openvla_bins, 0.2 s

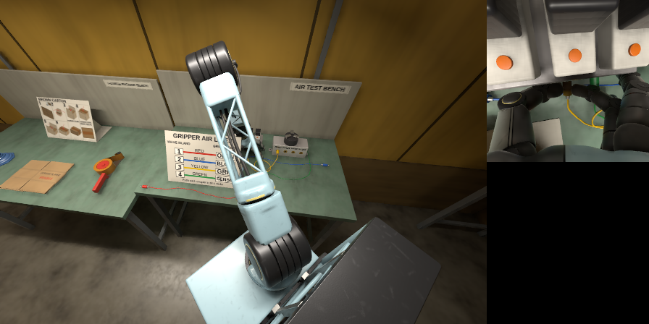R 33 -76 1189, 19 42 89, 95 15 -27, 12, tips 0 -20 159, 30 94 176, 0 16 161, -30 95 177. Base. Camera 1709, 0 -66 -75

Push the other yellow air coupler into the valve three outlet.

128 128 128 128 128 128 27 128 125 127 128 128 128 128 130 128 128 128 128 128 128 128
